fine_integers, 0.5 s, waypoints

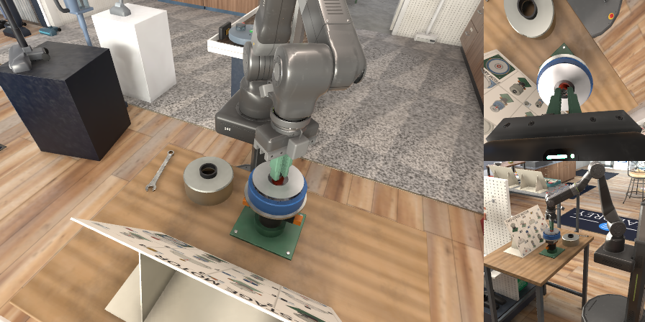R 479 207 201, 0 0 -100, -81 58 0, 12. Base. Camera 884 291 614, -67 -28 -69, -42 91 4
47905,20669,20086,14303,-27937,31,1179,0,0,0

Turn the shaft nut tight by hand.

47970,20738,20024,12096,-29043,24,2679,-2,13,0
